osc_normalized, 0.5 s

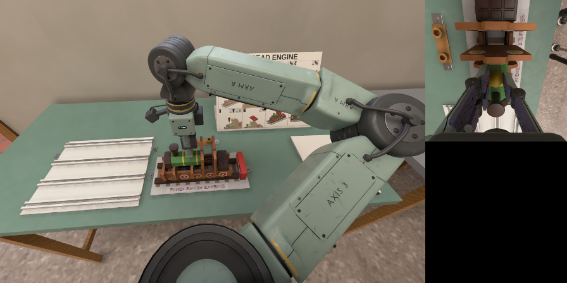R 545 36 132, 0 -1 -100, -100 1 0, 21. Base. Head -5 48. Camera 235 -7 499, 67 -6 -74, -8 -100 0

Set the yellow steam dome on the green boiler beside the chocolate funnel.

[-0.001, -0.001, -0.036, 0.000, 0.000, 0.000, 0.66, 0.000, 0.000, 0.000, 0.000, 0.000]
